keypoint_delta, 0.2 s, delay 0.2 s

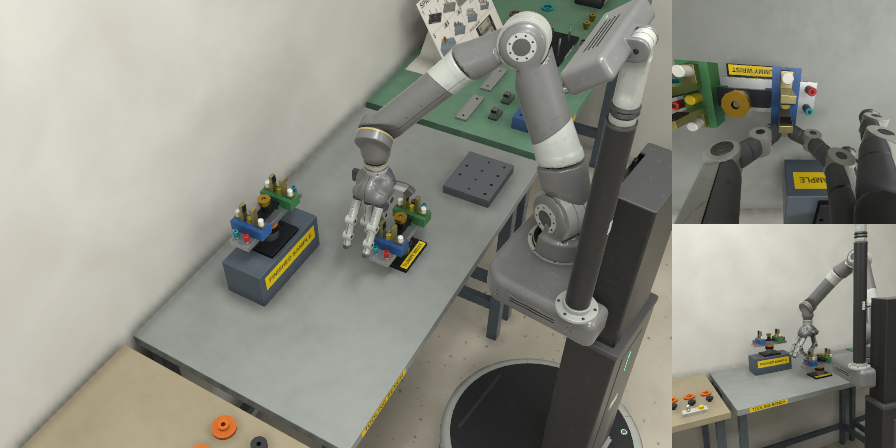R 20 1348 1400, -2 100 -4, -53 -4 -85, 7, tips 0 -15 175, 30 105 172, 0 14 177, -30 95 176. Base. Camera 1494, -4 69 72, 100 6 0

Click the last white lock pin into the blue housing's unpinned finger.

R500513500497499494504499506t500526487i500500500m500458475r500500500 B500500500
